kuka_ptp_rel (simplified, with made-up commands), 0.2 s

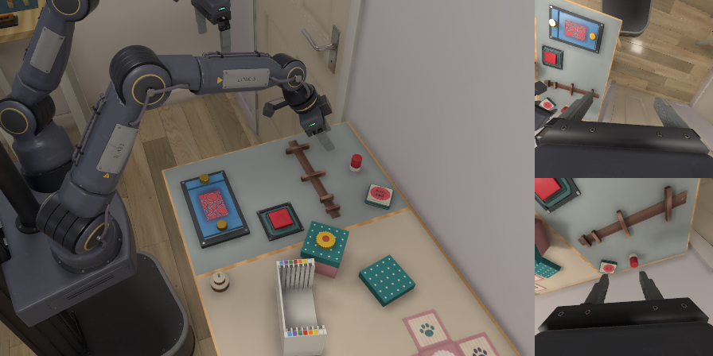R joints -26 43 -39 68 -10 48 32, 664 -273 1013, 42 -24 -88, 50 87 0, 55. L joints -34 45 -4 37 -15 108 28, 521 20 1177, 0 0 -100, 0 100 0, 110. Torso joints 480. Base. Camera 101 -877 1794, 35 55 -76, 84 -54 0

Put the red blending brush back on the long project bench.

END
